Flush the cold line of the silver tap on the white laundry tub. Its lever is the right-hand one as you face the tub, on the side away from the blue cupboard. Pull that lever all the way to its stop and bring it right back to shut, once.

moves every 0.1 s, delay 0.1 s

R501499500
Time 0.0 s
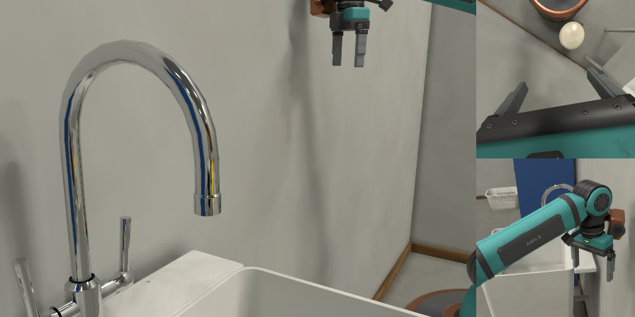C513 R566508528500600500522500402110

R498500495500501502500
R493501487500501505500
R487502475500502508500
R480504464500504512500
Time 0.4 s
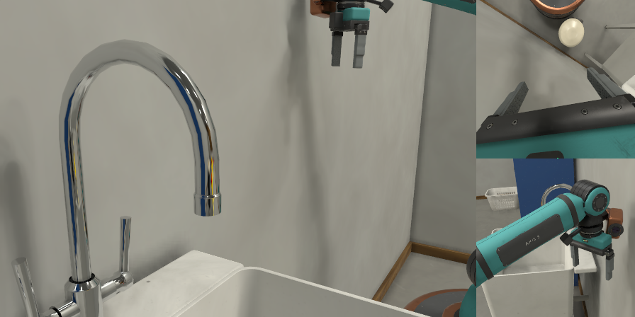C513 R564509525496600500521501402110

R474505455500505514500
R471506448500506515460
R469506445500506515460
R469506444500506515460
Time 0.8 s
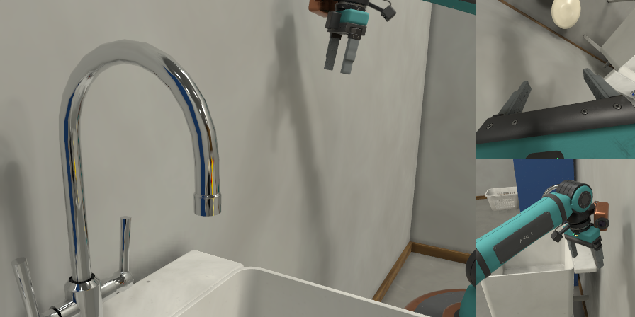C513 R554511508480598502514505401087

R469506444499506514466
R469507444499506512500
R468508444499506510500
R468507444499506510500
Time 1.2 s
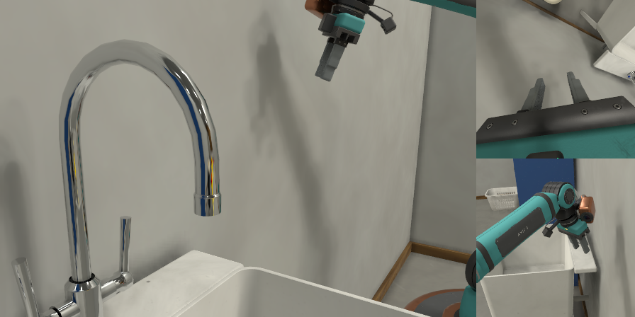C513 R542514488465593504505506400042

R469507444498506509500
R470507444498506508500
R469508445499506507500
R468509445499506506500
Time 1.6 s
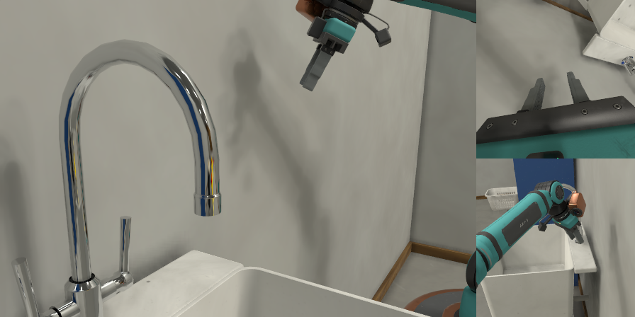C513 R531517467455589506496505400042

R468508446499506506500
R469509447498506505500
R469509447498506504500
R468510447498506503500
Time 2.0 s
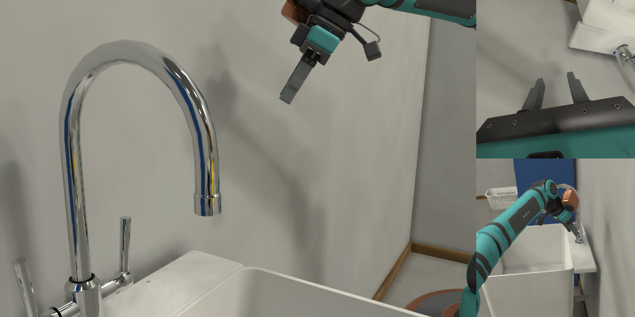C513 R519521446450586509488503401042

R468511448498506503500
R467512449498507503500
R467512450498507503500
R465513451498507502500
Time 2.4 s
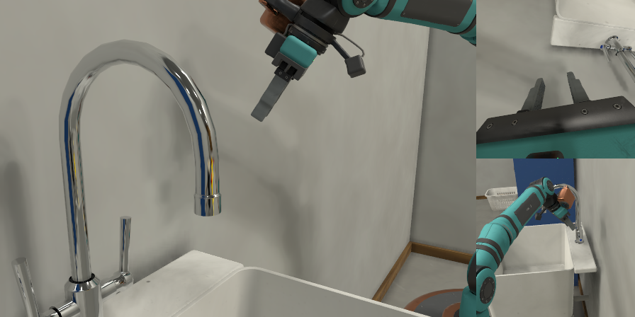C513 R506525426448585512479501402042

R465514452498507501500
R464515453498508501500
R463517454497508502500
R461519457497509502500
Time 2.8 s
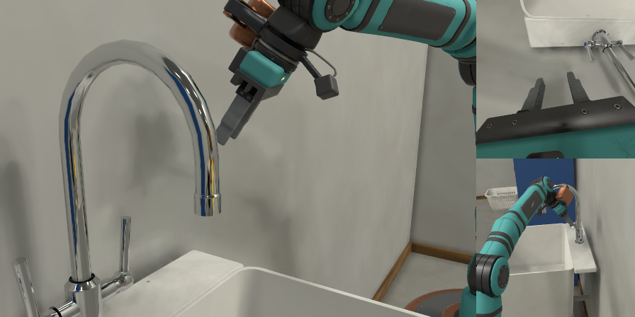C513 R493531408448584515469498405042

R460520462496509501500
R461521466496509501500
R465520474496508501500
R471517481497507502500
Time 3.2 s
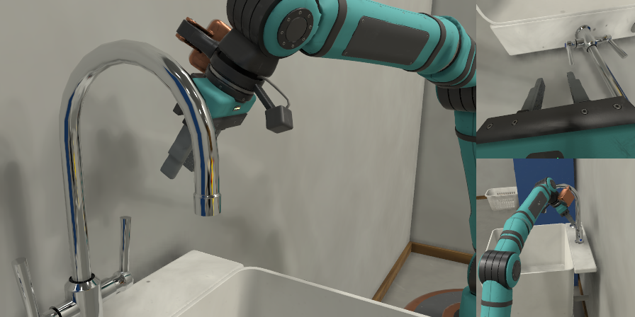C513 R478539393449584517458494409042

R477513489497505502500
R484509493498504501500
R491505497
hold
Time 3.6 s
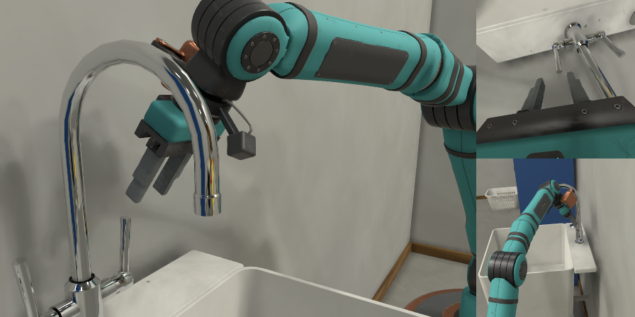C513 R470545388449584518452490413042

R500499501
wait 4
R501498502
R501497503
hold
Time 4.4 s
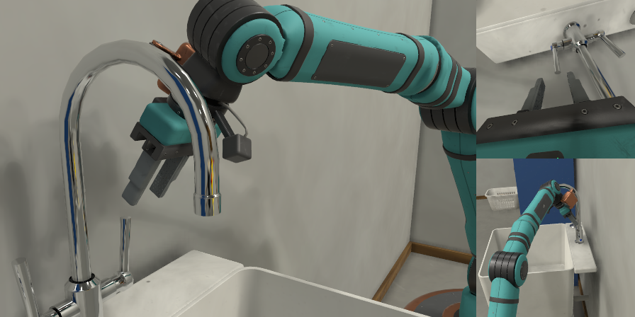C513 R469545388449584518452490413042

hold
hold
R495508502
R488519504
R480529506
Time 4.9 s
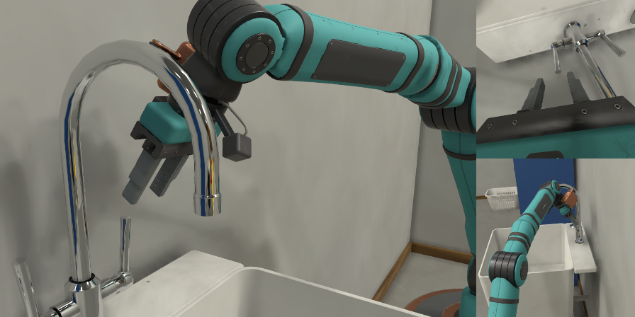C513 R469545388449584518452490413042

R478531507499501501487
R482526506
R489518505
R495509503500500500500
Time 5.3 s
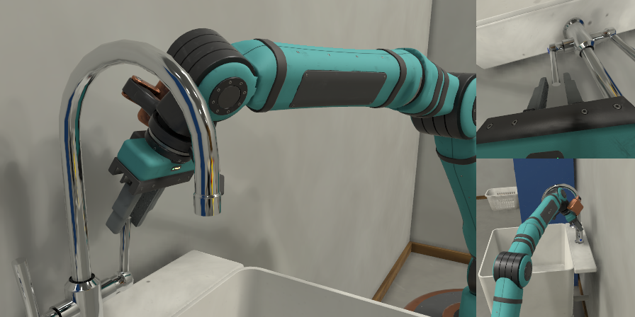C513 R461557390449584518452490413029

hold
hold
R501498501500500500471
hold
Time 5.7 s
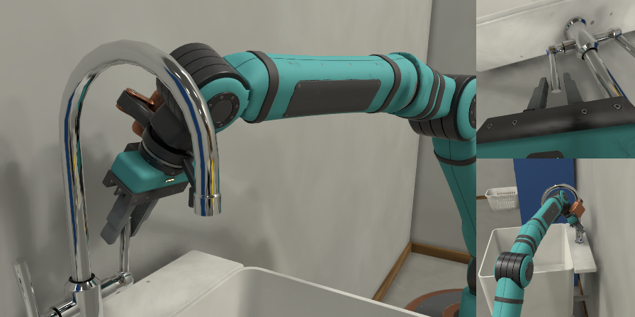C513 R459560390449584518452490413029

hold
hold
hold
R505499499
R511500495
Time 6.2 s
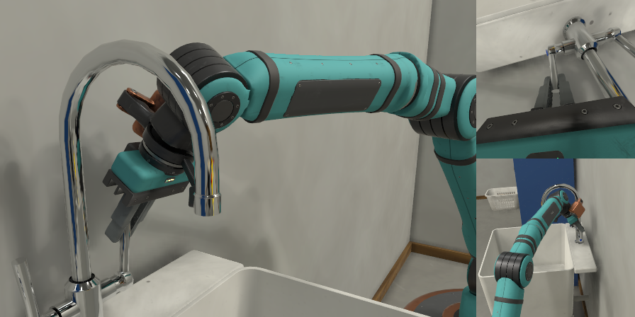C513 R459560390449584518452489413013

R519502490
R525506486
R527511485
R527516485
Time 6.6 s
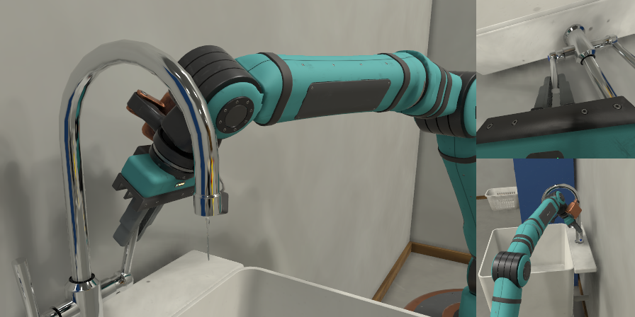C513 R464560387448583519452490413013

R525521486
R523526487
R519528490
R515529492
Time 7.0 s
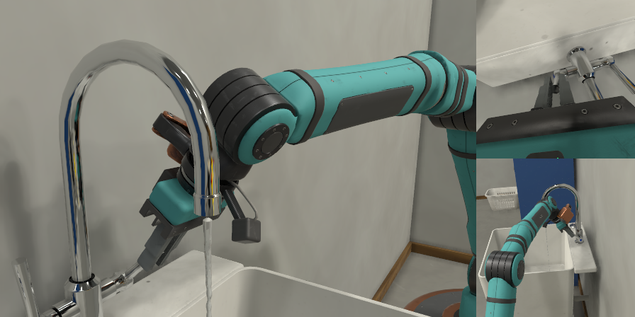C513 R472567382448583518452489413013

R511528495
R507524498
R505519499
R503514500
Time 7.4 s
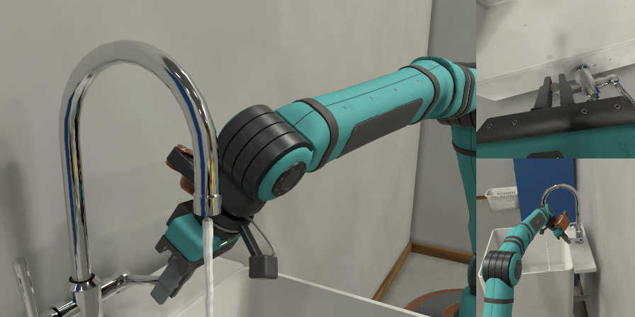C513 R476577380448584518453489412013

hold
hold
R502507501
hold
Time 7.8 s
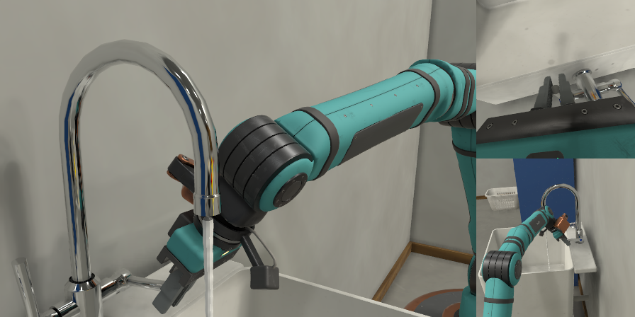C513 R476579379448584518453489413013

hold
R501499502
R500492502
R498482503
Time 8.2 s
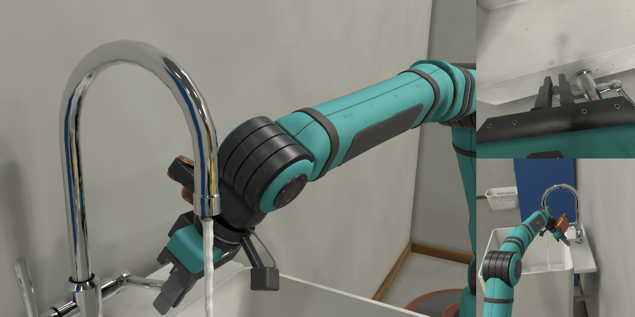C513 R476579379449584518453489413013

R496471505
R491466508
R487466510
R482468513
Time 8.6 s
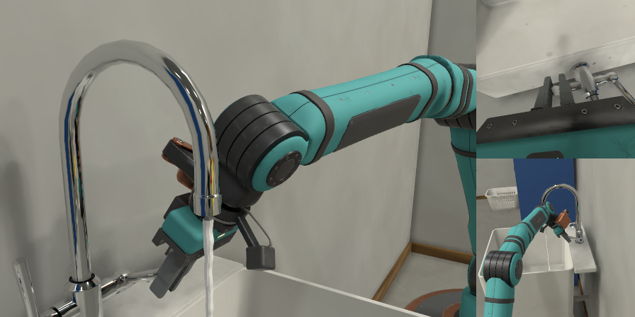C513 R475572380450585518453490413013

R479471516
R476476518
R474481519
R475486518
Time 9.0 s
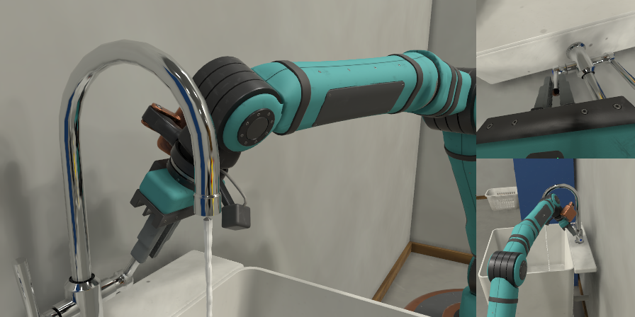C513 R468563385451585518452490413013

R477490517
R481494514
R486496511
hold
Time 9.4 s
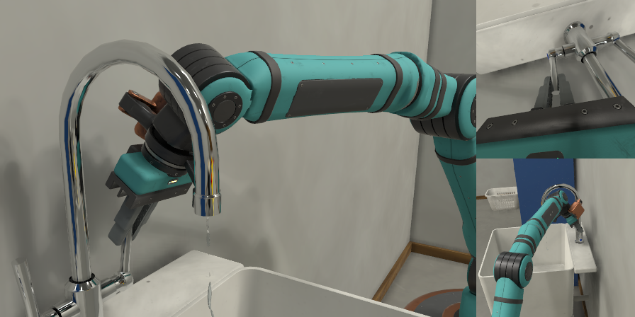C513 R460560390450585517452489413013

R494497506
hold
R495497506
hold
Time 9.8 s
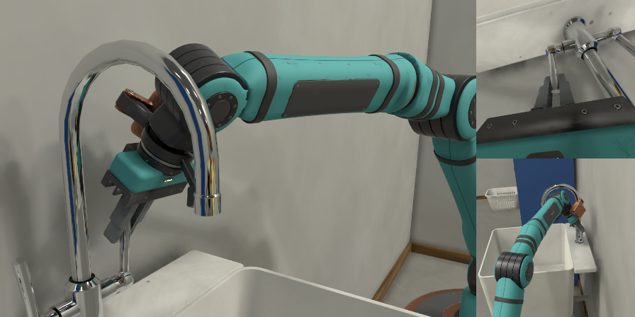C513 R459560390449584517452489413013

R497498504
R498498503
R500498503501500500529
hold
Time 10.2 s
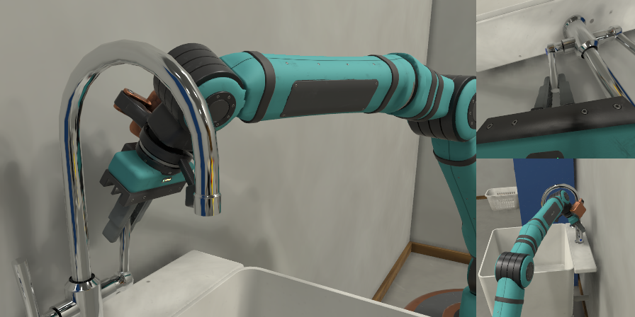C513 R458560391449584517452489413013

hold
R502498499
R503497498
R506492498
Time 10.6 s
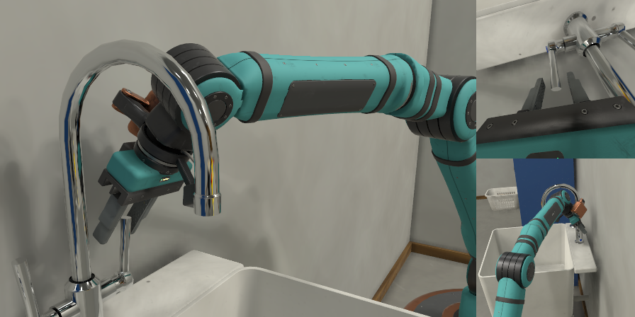C513 R458560392449584518452489413042

R510485498
R516475499
R522469498
R531465498
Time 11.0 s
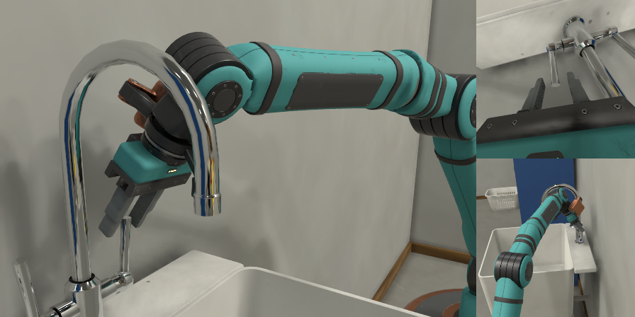C513 R461555390449584518452490413042

R537463498500500500540
R542465502500500500540
R543468505500500500540
R546472507500500500539
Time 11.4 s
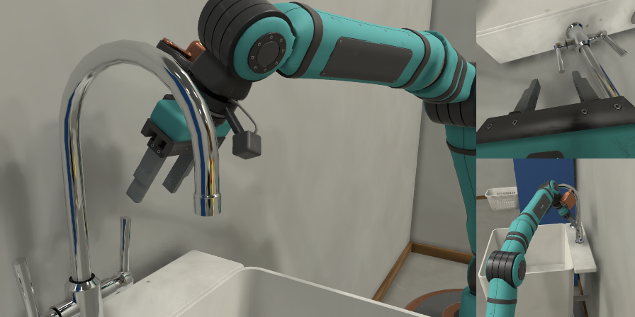C513 R474543389449584518452490413071

R546474509
R543478510
R539481510
R530486509
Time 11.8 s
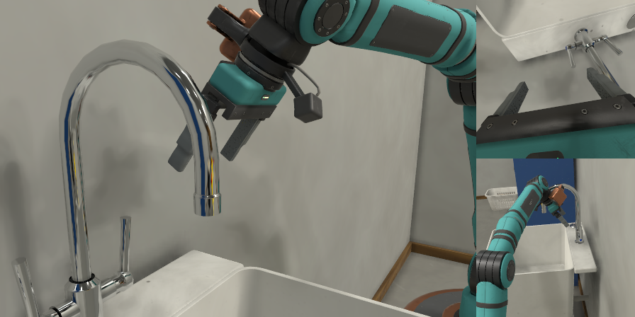C513 R490533392449584518452490413110

R521489507
R511494504
hold
hold
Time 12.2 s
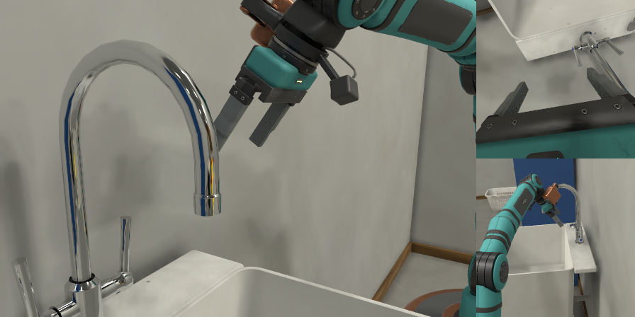C513 R499530394449584518452490413110

hold
hold
hold
hold
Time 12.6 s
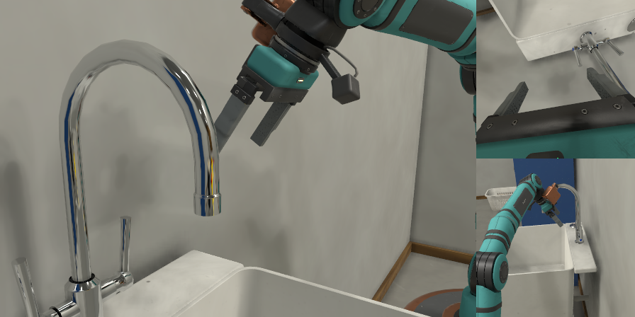C513 R499530394449584518452490413110

hold
hold
hold
hold
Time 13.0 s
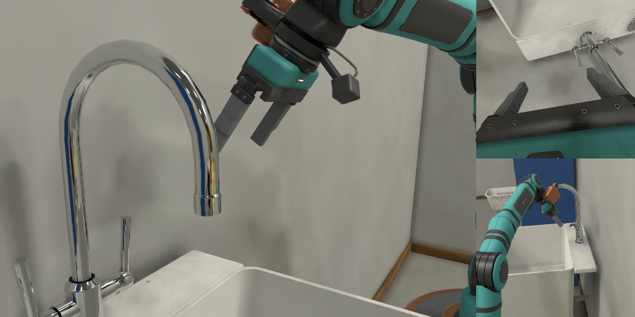C513 R499530394449584518452490413110

hold
hold
hold
hold
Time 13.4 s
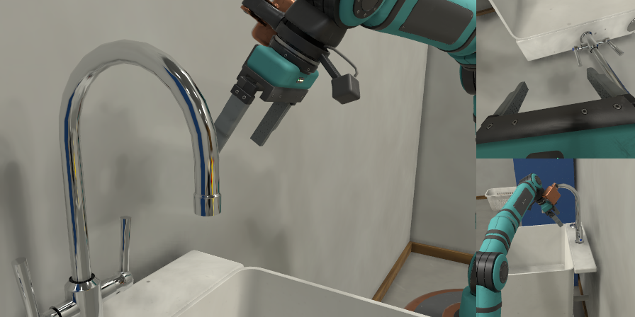C513 R499530394449584518452490413110

hold
hold
hold
hold
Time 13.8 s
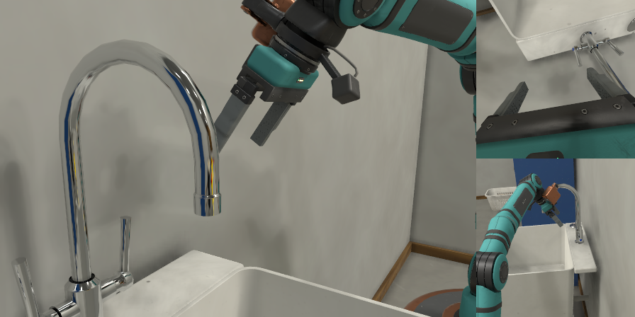C513 R499530394449584518452490413110

done
